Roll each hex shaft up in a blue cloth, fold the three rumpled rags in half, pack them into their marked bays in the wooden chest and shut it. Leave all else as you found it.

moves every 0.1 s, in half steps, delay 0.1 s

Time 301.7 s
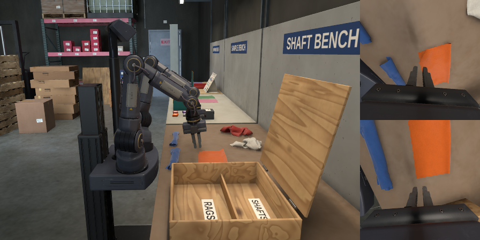C514 R520614581512599502599488488013e448514570 L525614648506597478590485459013e458517682

R505478512496508516500 L505478516521522511500
R504478513498508517500 L507480517521522511500
R503484511499504511500 L505486512514516507500
hold
hold
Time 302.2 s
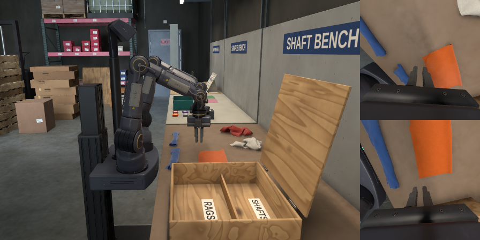C514 R522609584500600500599500483013e452515575 L527609652495600493582500443013e462518679

R496500498500500500500
hold
hold
hold
R498500499
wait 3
B500502500
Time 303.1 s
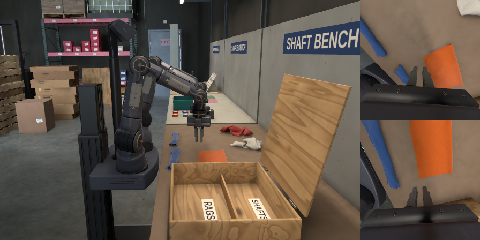C514 R522609584500600500599500483013e452515575 L527609652495600493582500443013e462518679

B500509500
B500520500
B500533500
B501544500
B501553500
